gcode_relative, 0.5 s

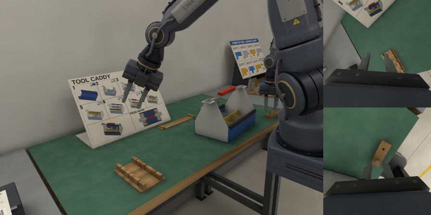R 343 -258 898, 0 0 -100, -85 -53 1, 28. L 478 424 1068, 44 23 -87, -56 -68 -47, 38. Base. Camera -103 781 1253, 74 -60 -30, -65 -76 -6

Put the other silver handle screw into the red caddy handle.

T1 G91 G1 X0.4 Y-0.3 Z-9.8 A0.0 B0.0 C0.0 S19.4
